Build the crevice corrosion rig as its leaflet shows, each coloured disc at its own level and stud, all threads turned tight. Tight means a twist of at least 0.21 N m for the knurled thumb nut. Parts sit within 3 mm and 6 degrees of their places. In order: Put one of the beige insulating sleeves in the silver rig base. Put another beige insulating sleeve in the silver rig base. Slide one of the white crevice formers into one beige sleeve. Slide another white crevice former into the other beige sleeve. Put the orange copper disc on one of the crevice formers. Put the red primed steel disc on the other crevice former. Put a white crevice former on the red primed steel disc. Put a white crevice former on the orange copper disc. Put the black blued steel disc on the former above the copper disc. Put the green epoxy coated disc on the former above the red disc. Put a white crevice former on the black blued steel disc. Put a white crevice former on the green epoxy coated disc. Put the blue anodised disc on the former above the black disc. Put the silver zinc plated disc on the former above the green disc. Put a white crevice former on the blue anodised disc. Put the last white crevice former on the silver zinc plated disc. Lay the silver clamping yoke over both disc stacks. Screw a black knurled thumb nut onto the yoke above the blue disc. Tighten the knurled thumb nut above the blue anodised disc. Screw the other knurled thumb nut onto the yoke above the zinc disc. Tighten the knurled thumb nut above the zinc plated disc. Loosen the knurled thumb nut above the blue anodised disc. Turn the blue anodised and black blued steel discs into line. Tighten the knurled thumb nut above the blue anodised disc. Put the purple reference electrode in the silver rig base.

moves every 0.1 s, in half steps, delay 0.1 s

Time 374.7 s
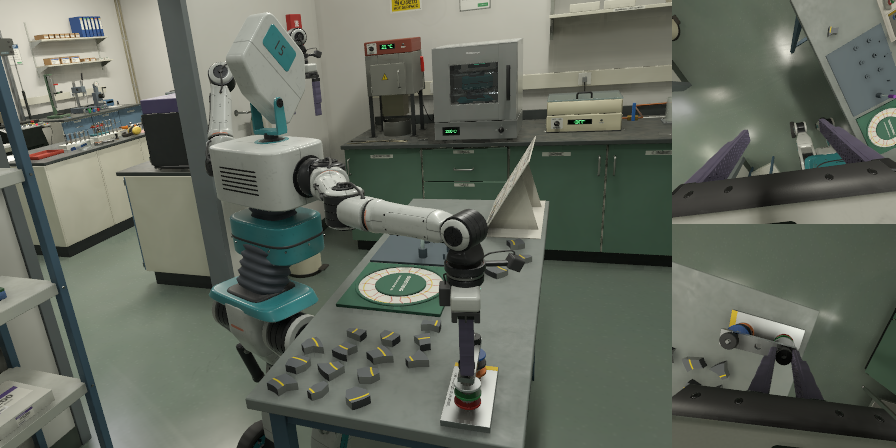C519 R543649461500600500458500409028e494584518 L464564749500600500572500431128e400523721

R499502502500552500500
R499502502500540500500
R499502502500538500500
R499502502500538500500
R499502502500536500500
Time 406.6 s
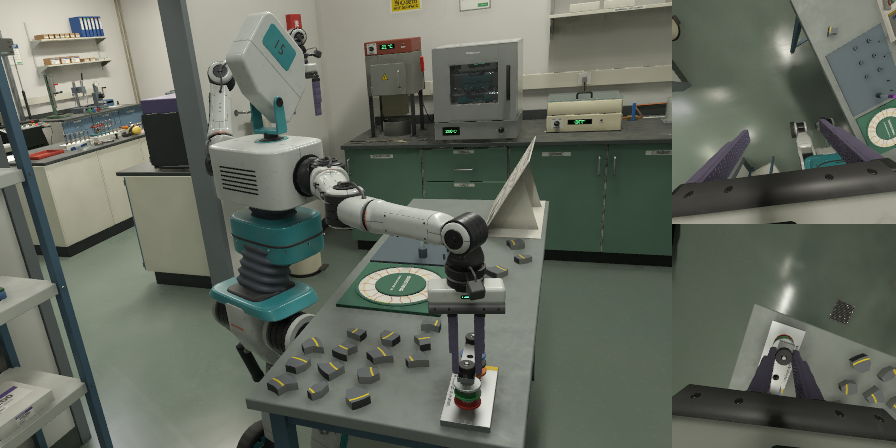C519 R542650461500600500402500518029e494584518 L464564749500600500572500431128e399522721

hold
hold
hold
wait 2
R500496500
R500490500
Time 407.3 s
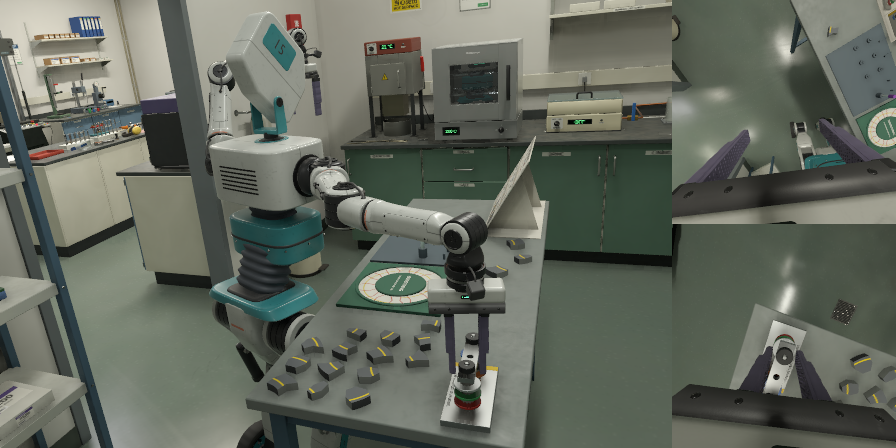C519 R543650461500600501402500518042e494584518 L464564749500600500572500431128e399522721

R500482500
R500476500498502499500
R499476502498510499500
R500478506500518500500
R505482516502526501500
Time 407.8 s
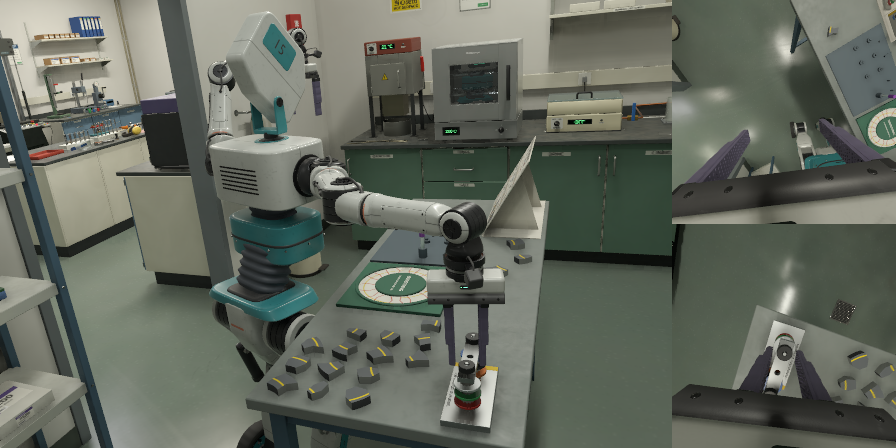C519 R543645461501600499402501521042e493581518 L465564749500600500572500431128e399522721

R510486526500532500500
R516490541500534500500
R519494550500534500500
R519498552502534501500
R519500552502534501500
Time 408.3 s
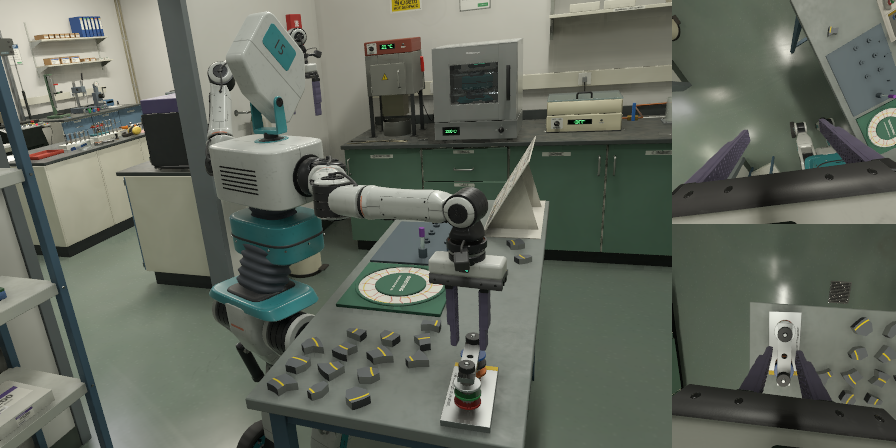C519 R547642471500600499414501551042e487578518 L464564749500600500572500431128e399522721

R516502547500534500500
R514506540500534500500
R512508533503534499500
R510508526503534499500
R507510517502534501500
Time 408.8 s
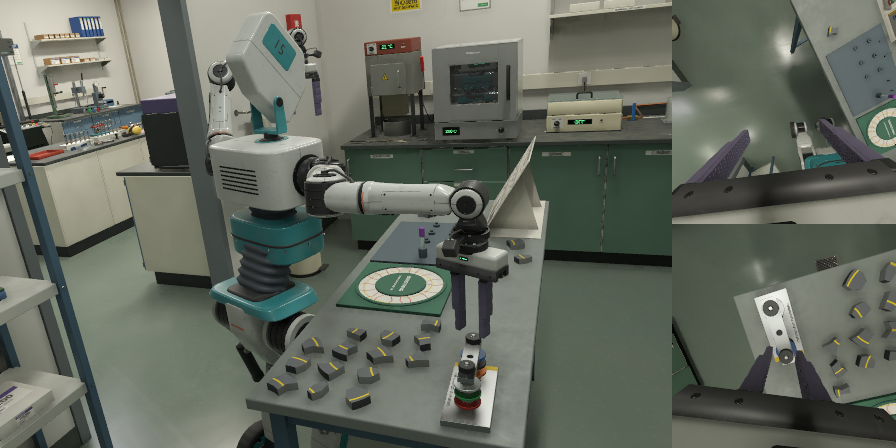C519 R551643483500600499435501576042e484577518 L465564749500600500572500431128e399522721

R503510509500532500500e503508499
R501506503500524500500
R500502500500514500500
hold
hold
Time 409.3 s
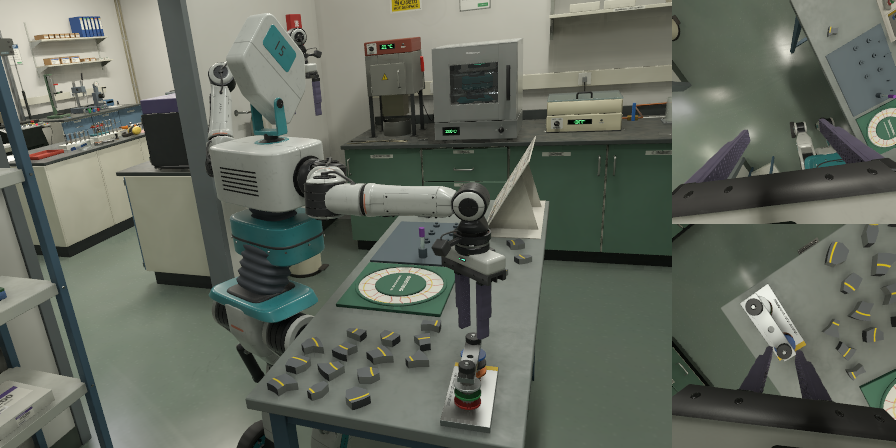C519 R551645484500600499454500589042e484578518 L465564749500600500572500431128e400523721

R500506500502500501500
R497514501
R498522499
R500524500
R502518501
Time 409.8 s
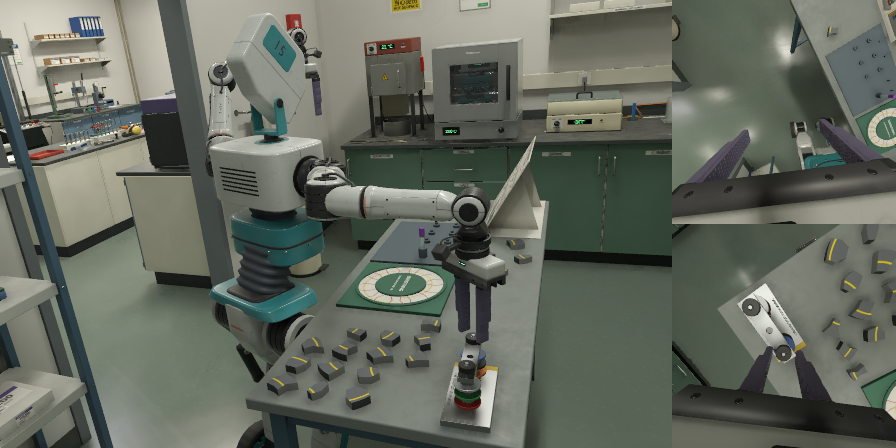C519 R551648484499600500454499589042e484579518 L464564749500600500572500431128e400523721

R500510500
hold
hold
R500500500501500498477
hold
